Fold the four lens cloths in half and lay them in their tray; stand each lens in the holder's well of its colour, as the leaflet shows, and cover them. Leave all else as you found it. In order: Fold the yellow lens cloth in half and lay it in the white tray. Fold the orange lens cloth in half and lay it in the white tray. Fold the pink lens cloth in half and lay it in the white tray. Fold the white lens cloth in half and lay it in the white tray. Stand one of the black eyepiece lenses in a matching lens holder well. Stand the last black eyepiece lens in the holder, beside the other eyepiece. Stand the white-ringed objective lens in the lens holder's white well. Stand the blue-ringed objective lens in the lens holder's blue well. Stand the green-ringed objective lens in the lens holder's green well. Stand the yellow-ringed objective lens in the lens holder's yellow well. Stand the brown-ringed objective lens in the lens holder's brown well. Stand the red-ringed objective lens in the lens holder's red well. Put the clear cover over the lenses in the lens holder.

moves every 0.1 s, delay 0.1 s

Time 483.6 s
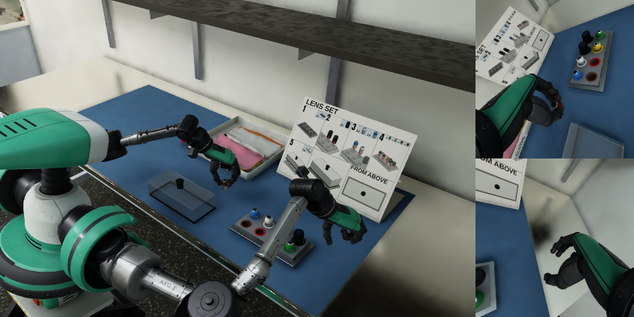C534 R569693441505600500599495516045t515517625i524577625m506577625r490540566l479539560e493673373 L495700505502600500400502500016t515470624i524440625m506438625r490457556l478458551e396683539

L521502470499508499500e519494482
L518502474500507499500e515489485
L516501477500505499500e512485488
L513501480500503499500e509484490
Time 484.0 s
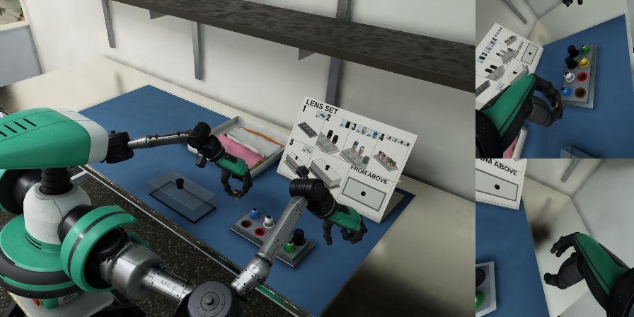C534 R569693441505600501599495516045t515517625i524577625m506577625r490540566l479539560e493672373 L502701496502600500400502508016t515470624i524440625m506437625r490457556l478458551e403679532

L510502485499502500500e507487492
L507501489t501490498e505489494
L505503491500501500500e504493495
L504503492e503494496
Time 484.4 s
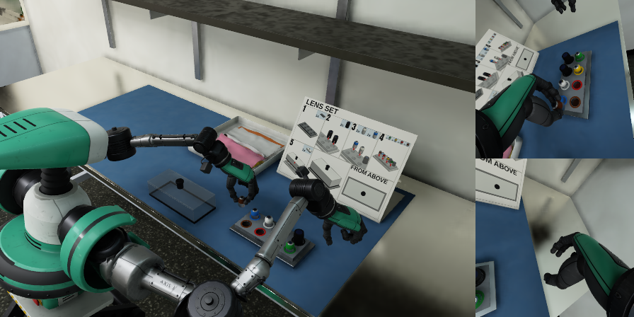C534 R569693441505600500599495516045t515517625i524577625m506577625r490540566l479539560e493673373 L506702490502600500401502511016t515471625i524441625m506438625r490457556l478458551e405674529

L504504493e502495496
L503505494e502495497
L503505494e502495497
L503507495e501496498
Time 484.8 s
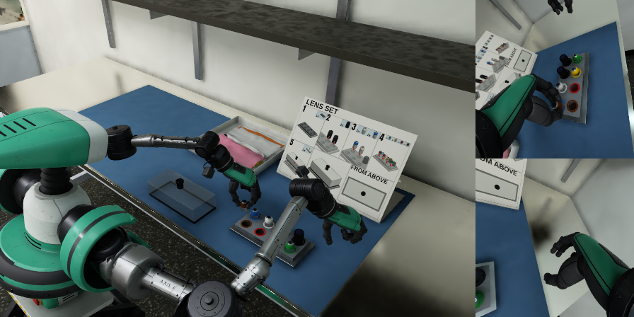C534 R569693441505600501599495516045t515517625i524577625m506577625r490540566l479539560e493672373 L507704488502600500401502510016t515471625i524441625m506438625r490457556l478458551e406672528

L503507495e501496498
L502506496e500496499
L501506497e499496500
L500505498e501496499
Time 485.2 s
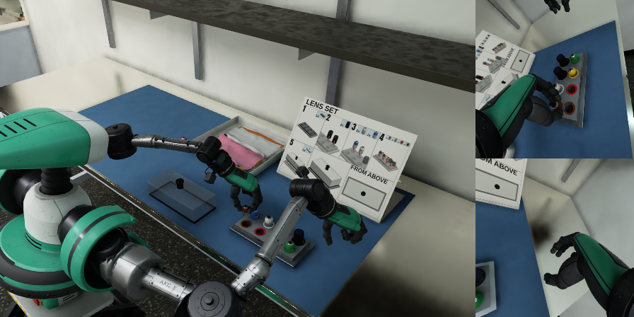C534 R569693441505600501599495516045t515517625i524577625m506577625r490540566l479539560e493673373 L508707487502600500401502510016t515471625i524441625m506438625r490457556l478458551e406671527

L500506498e499496500
L501505498e500495499
L500505499e499495500
L500503500e500496500
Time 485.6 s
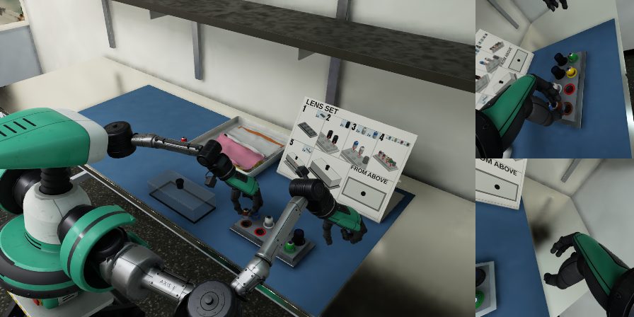C534 R569693441505600501599495516045t515517625i524577625m506577625r490540566l479539560e493672373 L508709486502600500401502510016t515471625i524441625m506438625r490457556l478458551e406669527

L500502500e498497501
L500501500e500497500
hold
hold
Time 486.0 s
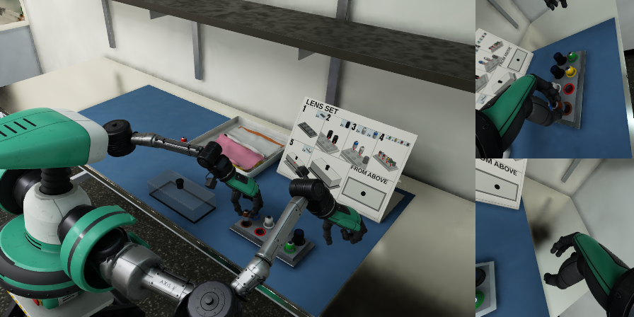C534 R569693441505600501599495516045t515517625i524577625m506577625r490540566l479539560e493673373 L508710486502600500401502510016t515471625i524441625m506438625r490457556l478458551e406668527

hold
L499502499
L498505498
L499507499
L499507500
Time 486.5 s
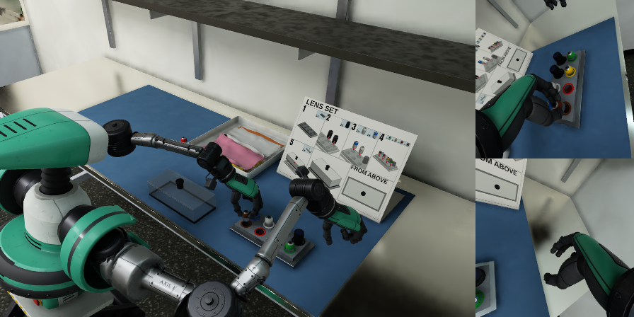C534 R569693441505600501599495516045t515517625i524577625m506577625r490540566l479539560e493673373 L508711486502600500401502510016t515471625i524441625m506438625r490457556l478458551e406668527

L500507500
L499506499
L500506499
L500506500
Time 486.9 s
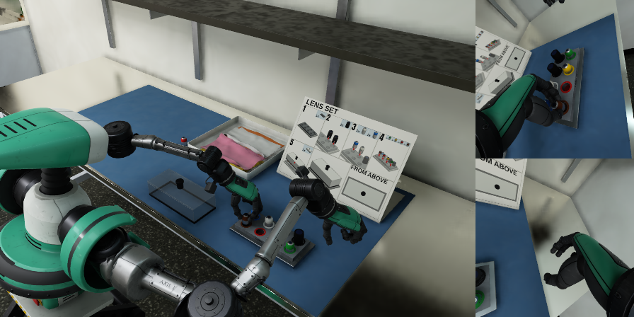C534 R569693441505600501599495516045t515517625i524577625m506577625r490540566l479539560e493673373 L508715486502600500401502510016t515471625i524441625m506438625r490457556l478458551e406670527

L500506500
L500505500
L499505500
L499504500
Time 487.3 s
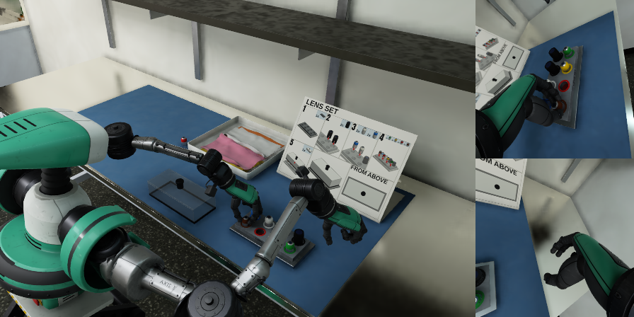C534 R569693441505600501599495516045t515517625i524577625m506577625r490540566l479539560e493673373 L508717486502600500401502510016t515471625i524441625m506438625r490457556l478458551e406671527

L499504500
L500503500
hold
hold
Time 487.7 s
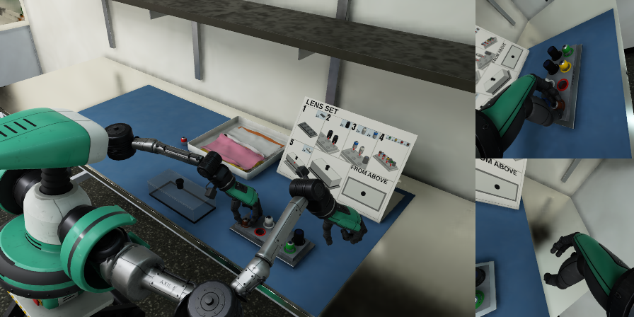C534 R569693441505600501599495516045t515517625i524577625m506577625r490540566l479539560e493673373 L508718486502600500401502510016t515471625i524441625m506438625r490457556l478458551e406672527

L500500500t501494499i500503499m500503499
L500499500t501500500i500501500m500501500
L499498500t500501500i500499500m500499500
Lt500502500i499498500m500498500
Lt500502500i500498500m500497500
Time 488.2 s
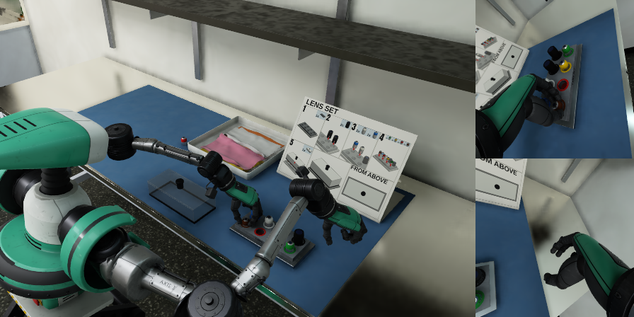C534 R569693441504600501599495516045t515517625i524577625m506577625r490540566l479539560e493673373 L508718486502600500401502510019t515472625i524440625m506436626r490457556l478458551e406671528

L500499500t500503500i500497500m500497500
Lt500504500i500493500m500495500r500500503l500501503
Lt500502500r500501504
Lr500502507l501502506
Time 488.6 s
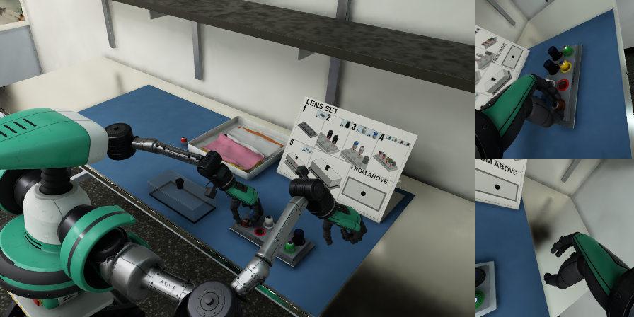C534 R569693441505600501599495516045t515517625i524577625m506577625r490540566l479539560e493673373 L508718486502600500401502510028t515476625i524434625m506432626r490458557l478459552e406671528

Li500498500l500501503
Lr500499503l500500503
Lr500500502l500500502
Lr500500502
Lr500501503
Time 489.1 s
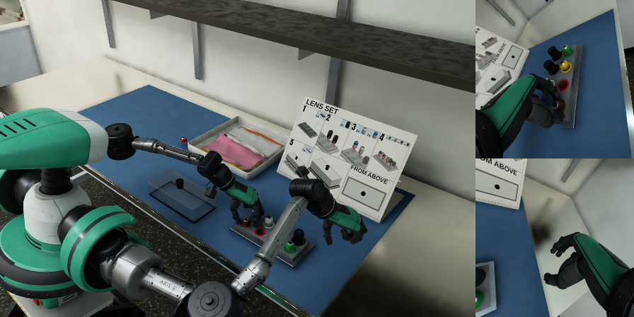C534 R569693441505600501599495516045t515517625i524577625m506577625r490540566l479539560e493673373 L508718486502600500401502510030t515476625i524431625m506430626r490459565l478460558e406671528

Lr500501501l501500501
Lr500501501
hold
L500498500l500501501
L500495500
L500492500
L499490500
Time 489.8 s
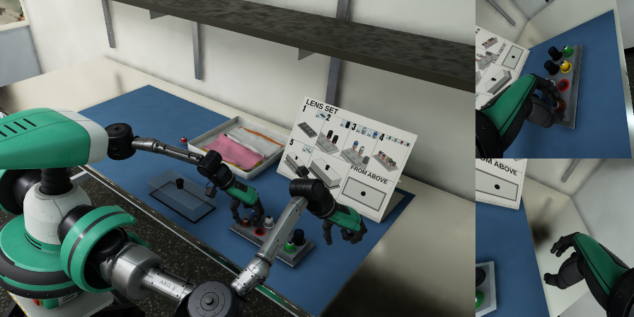C534 R569693441505600501599495516045t515517625i524577625m506577625r490540566l479539560e493673373 L508717486502600500401502510030t515476625i524431625m506430626r490460566l479461560e406671527

L499489500
L500489500
L500488500
L500488500
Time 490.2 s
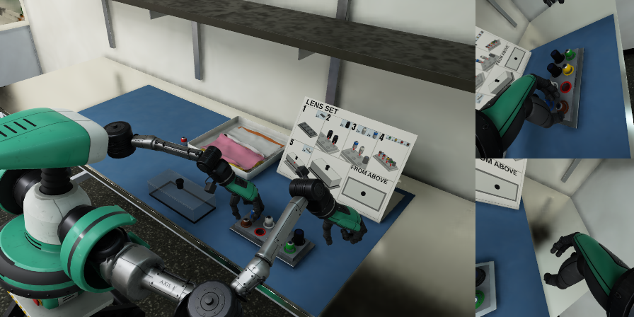C534 R569693441505600501599495516045t515517625i524577625m506577625r490540566l479539560e493673373 L508713486502600500401502510030t515476625i524431625m506430626r490460566l478461560e406669527

L500488500
L500488500
L498488502e498491501
L496487507500498500500
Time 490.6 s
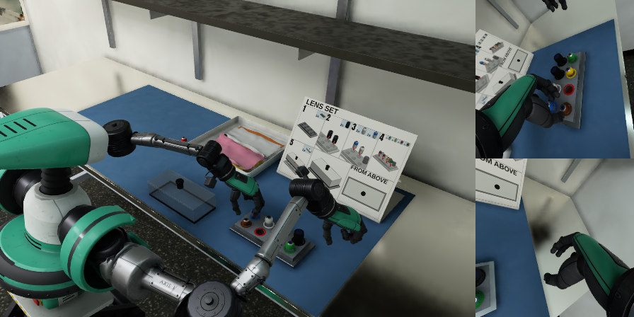C534 R569693441505600501599495516045t515517625i524577625m506577625r490540566l479539560e493673373 L508707486502600500401502510030t515476625i524431625m506430626r490460566l478461560e406667527

L493488514500496500500i500499500
L490489519500495500500
L488493524500494500500t500501499i500499500m500499499
L487496525500494500500
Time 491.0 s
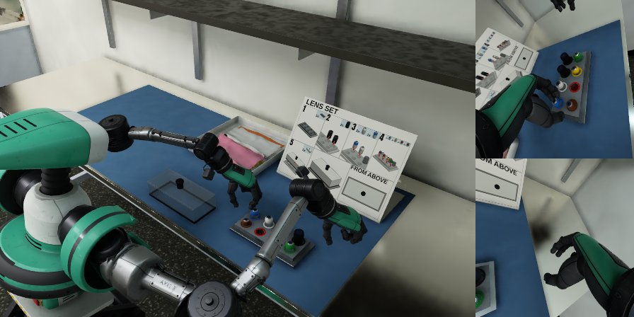C534 R569693441505600501599495516045t515517625i524577625m506577625r490540566l479539560e493673373 L505703492503600500400503505031t515476625i524430625m506430626r490460566l478461560e402664532

L486499527500493500500i500499500m500499500
L485500530500493500500t500501500
L484500534500492500500t500501500i500499500m500499500e480497518
L482500537500491500500e478495518
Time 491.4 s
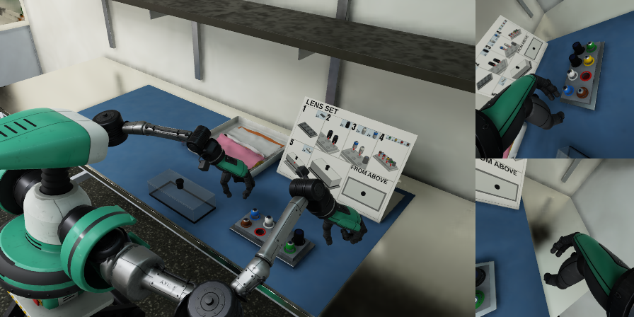C534 R569693441504600501599495516045t515517625i524577625m506577625r490540566l479539560e493673373 L499703505503600500400503494033t515477624i524429625m506429625r490460566l478461560e395664539

L480499540501489500500t500502500i500499500m500499500
L479500542501489500500m500499500
L478500544500488500500i500498500m500498500
L477500547500488500500i500499500
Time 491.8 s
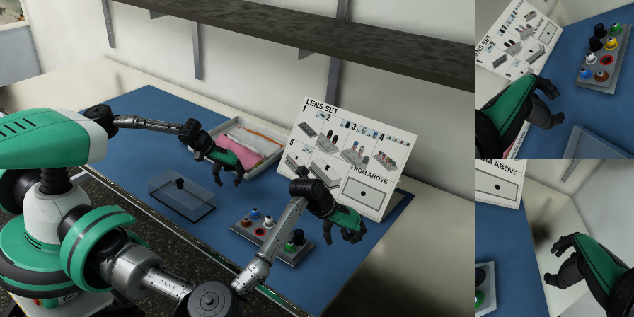C534 R569693441504600501599495516045t515517625i524577625m506577625r490540566l479539560e493672373 L492703519504600501402504481036t515479624i524428625m506428625r490460566l478461560e384663546

L476500549500488500500t500501500i500499500e471498515
L475500550500488500500i500499500
L474500550500487501500t500502500m500499500
L474501551500487501500i500499500
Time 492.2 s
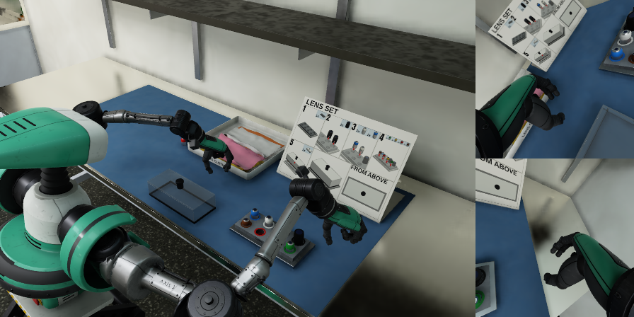C534 R569693441505600501599495516045t515517625i524577625m506577625r490540566l479539560e492672373 L482703539504600501407504464038t515480624i524426625m507427625r490460566l478461560e373664552

L475501551501487500500i500499500m500498500
L475501551501487500500i500499500m500499500e476499507
L475501550500488500500t500501500i500499500m500499500e477500506
L475500549500488500500i500499500e479501505
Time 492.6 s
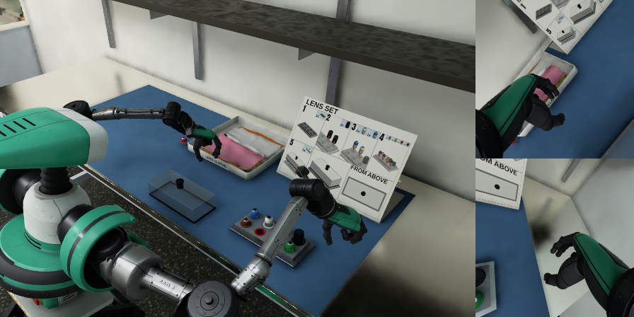C534 R569693441504600501599495516045t515517625i524577625m506577625r490540566l479539560e493672373 L472704560503600502415504448041t515481624i524425625m507425625r490460566l478461560e362664555

L476501547500489500500t500502500i500499500m500499500e482502504
L477501546501490500500i500499500e484502503
L479501544501491500500i500499500m500499500e487502502
L479501541500491501500e488502501
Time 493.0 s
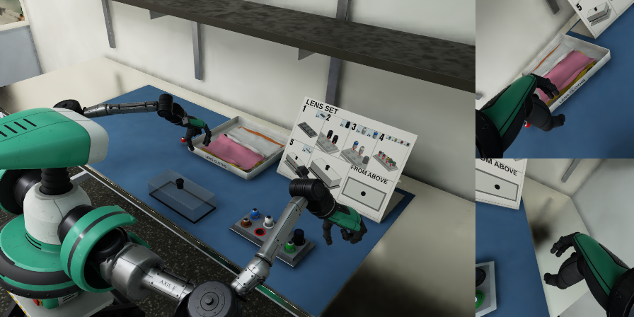C534 R569693441505600501599495516045t515517625i524577625m506577625r490540566l479539560e493672373 L462704579503600503423504436043t514483624i524424625m507424625r490460566l478461560e356665557

L481501538500492500500i500499500m500499500e490501501
L482502535500493500500
L484502532501494500500
L486500529501496500500
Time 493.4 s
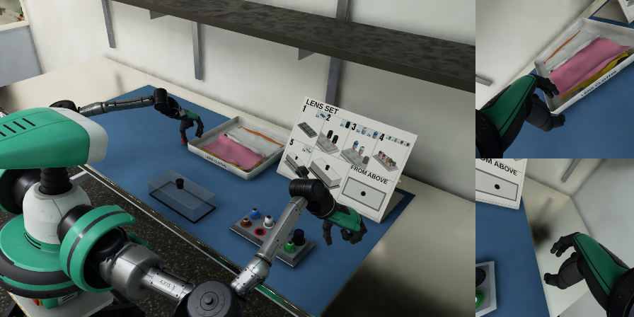C534 R569693441505600501599495516045t515517625i524577625m506577625r490540566l479539560e493672373 L455705594503600503431504428044t514483624i524423625m507423625r490460566l478461560e352666557

L487501526500497500500t501501500
L488501523500497500500
L490502520
L492502517
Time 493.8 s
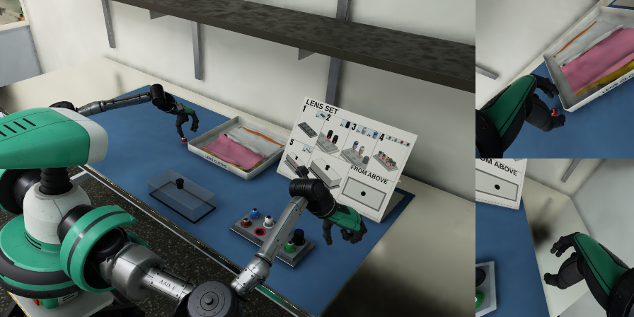C534 R569693441505600501599495516045t515517625i524577625m506577625r490540566l479539560e493672373 L450705604503600503434504425045t515483624i524423625m507423625r490460566l478461560e351667557

L493502514
L493503512
L494505510
L495507509
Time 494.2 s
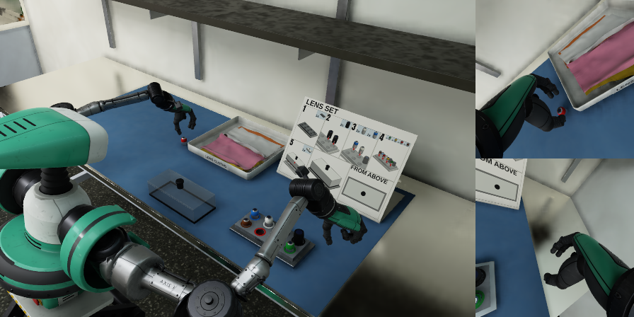C534 R569693441505600501599495516045t515517625i524577625m506577625r490540566l479539560e493672373 L447706610503600503434504425045t515483624i524423625m507423625r490460566l478461560e351669557

L496507507
L497506506
L497505506
L498505505
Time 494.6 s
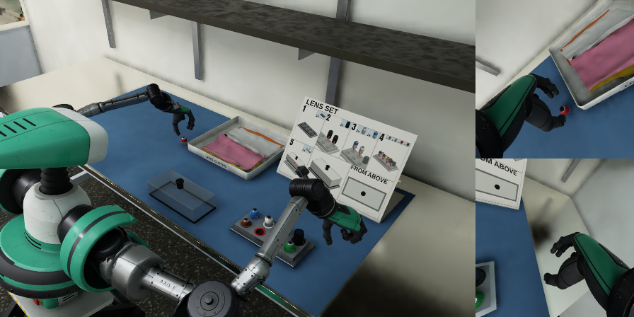C534 R569693441505600501599495516045t515517625i524577625m506577625r490540566l479539560e493672373 L446709613503600503434504425045t515483624i524423625m507423625r490460566l478461560e350670558

L498504503
hold
hold
hold
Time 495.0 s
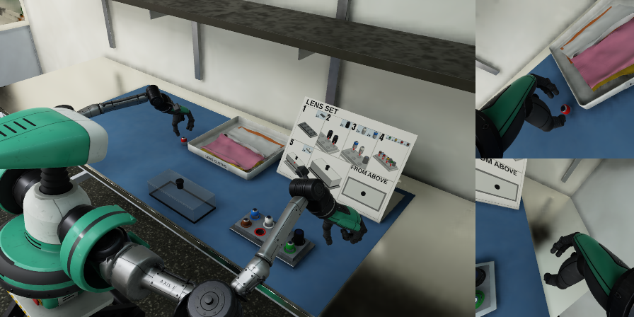C534 R569693441505600501599495516045t515517625i524577625m506577625r490540566l479539560e493672373 L445710614503600504434505425045t515483624i524423625m507423625r490460566l478461560e350670558

L500501500
L499504500
L499507500t500495500i500502500m500502500r500499499l500500499
L498508500t500498500r500499500l501500500e497500500
L499509500t500497500e498499500
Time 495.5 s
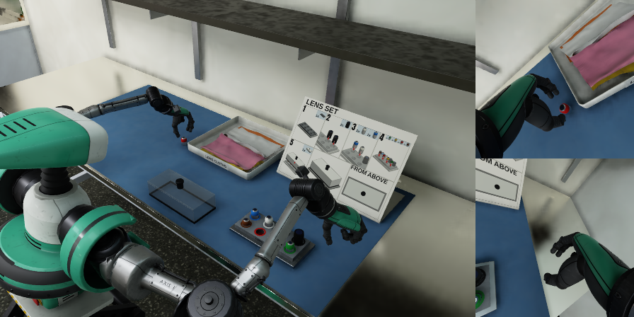C534 R569693441505600501599495516045t515517625i524577625m506577625r490540566l479539560e493672373 L445713614503600503434504425041t515481624i524425625m507424625r490460566l479461559e350671558

L499510500i500501500m500502500
L499511500t500497500i500502500
L499511500t500499500
L499510500t500497500i500502500m500502500
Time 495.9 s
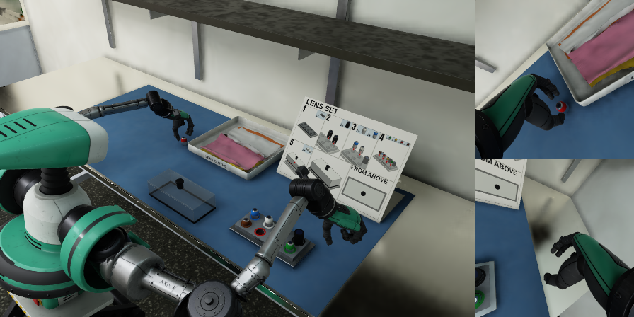C534 R569693441505600501599495516045t515517625i524577625m506577625r490540566l479539560e493673373 L444717614503600503434505425037t516479624i524427625m507426625r490459566l479461560e349672558

L500509500t499500500i500501500m500501500
L500507500t500497500i500502500m500502500r500500499
L500506500t500501500i500499500m499500500r500501500
Li500499500m500499500
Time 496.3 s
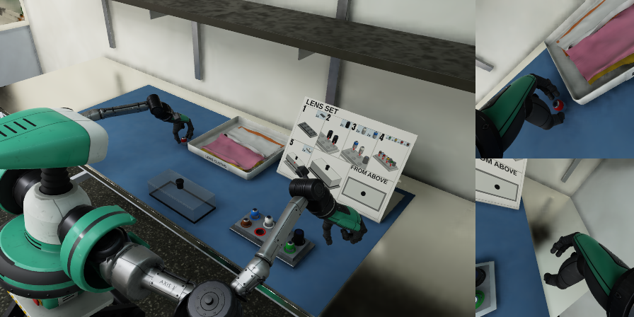C534 R569693441505600501599495516045t515517625i524577625m506577625r490540566l479539560e493673373 L444720614503600503434505425034t515477624i524428625m506428625r490460566l479461560e349673558

Li500499500m500499500
hold
Lt500499500i500501500m500501500
Lt500494499i500503499m500503499r500499499l500499499
Lt500499500i500501500m500501500r500499500l500499500
Lt500496500i500502500m500502500r500500499l500500499
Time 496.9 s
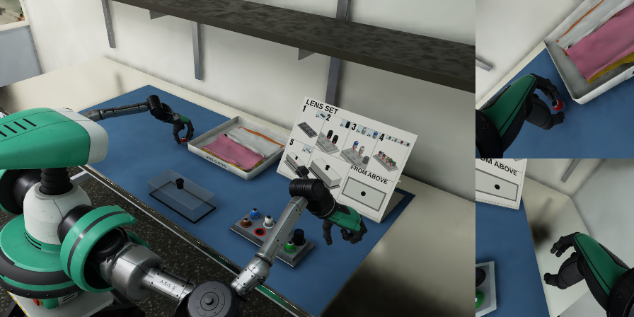C534 R569693441505600501599495516045t515517625i524577625m506577625r490540566l479539560e493673373 L444721614503600503434505425032t515476624i524429625m506429625r490459566l479461559e349673558

Lt500501501i500500501r500500501l500500501
Lt500497500i500504500m500504500
Lt500497500i500505500m500504500
Lt500496500i500506500m500504500
Lt500497500i500505500m500504500
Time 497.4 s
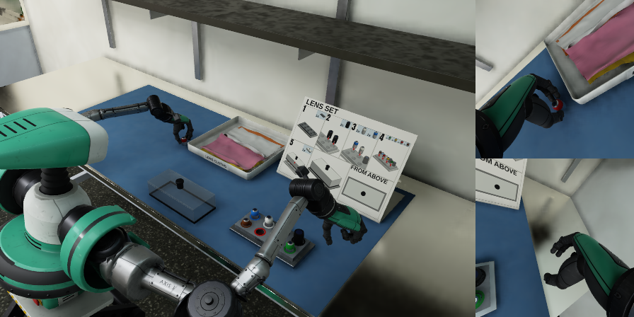C534 R569693441505600501599495516045t515517625i524577625m506577625r490540566l479539560e493673373 L444721614503600503434505425023t515472624i524435625m506434625r490459567l479461560e349673558

Lt500497500i500505500m500504500
Lt500496500i500505500m500504500
Lt500501500i500501500m500504500
Lt500499500i499502500m500501500
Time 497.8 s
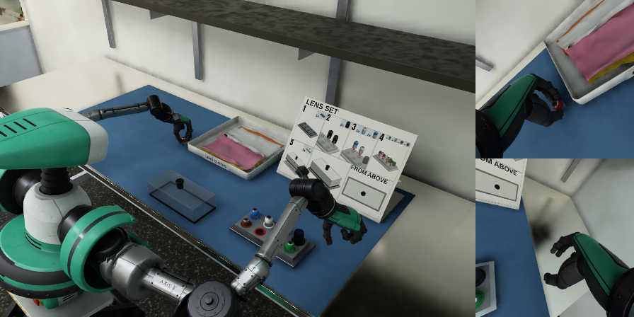C534 R569693441505600501599495516045t515517625i524577625m506577625r490540566l479539560e493673373 L444720614503600504434505425019t515471625i524437626m506437625r490459567l479461560e349673558

Lt500494499i499504499m500501499r500500498l500500499
Lt500490498m500502499r500500497l500500497
Lt500492498l501500497
Lt501491498i499506498m500505499r500500497
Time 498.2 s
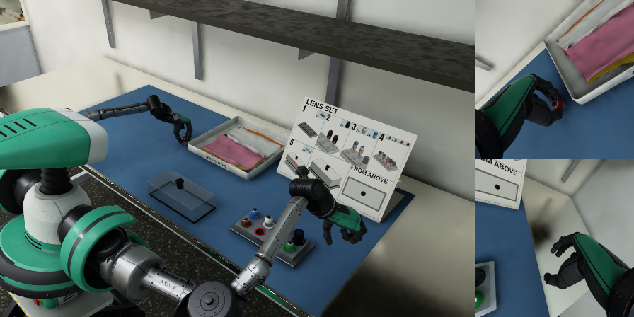C534 R569693441505600501599495516045t515517625i524577625m506577625r490540566l479539560e493673373 L444721614503600503434505425018t515470624i524438626m506437625r490460564l479461558e349673558

Lr500500497l501499498
Lm500505498l500500498
Lr500500497l500500498
Lt501490497l500500498
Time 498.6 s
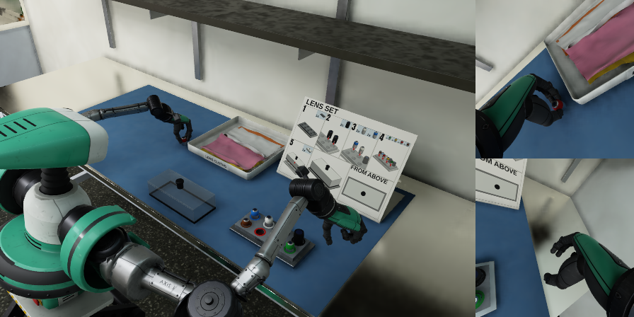C534 R569693441505600501599495516045t515517625i524577625m506577625r490540566l479539560e493673373 L444721614503600504434505425017t515470625i524439626m506438625r490460561l479460555e349673558

Lr500500497l500499498
hold
Lr499499498l500499498
L500497499
L500495499
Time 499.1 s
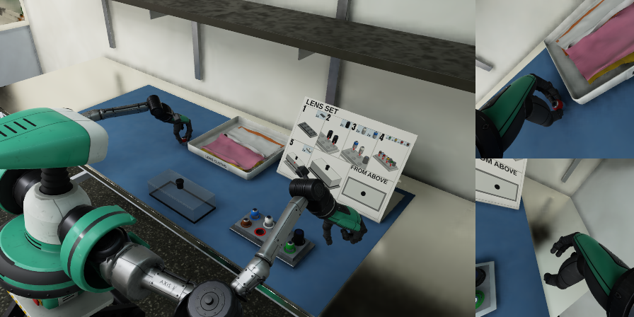C534 R569693441505600501599495516045t515517625i524577625m506577625r490540566l479539560e493673373 L444721614503600503434505425017t515470624i524438626m506438625r490459558l479459552e349673558

L500492500r500499499l500499499
L500491500
L500490500
L500490499r500499499
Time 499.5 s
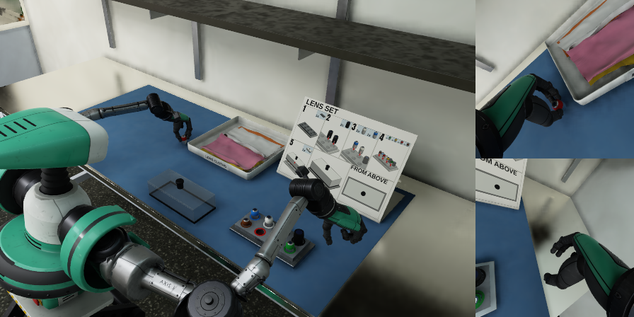C534 R569693441505600501599495516045t515517625i524577625m506577625r490540566l479539560e493673373 L444718614503600504434505425017t515470624i524438626m506438625r490458557l478458551e349672558

L500490500t501489497i499506498
L500489500t502488497i499507498m499505498r500499499
L500489500
L499488500
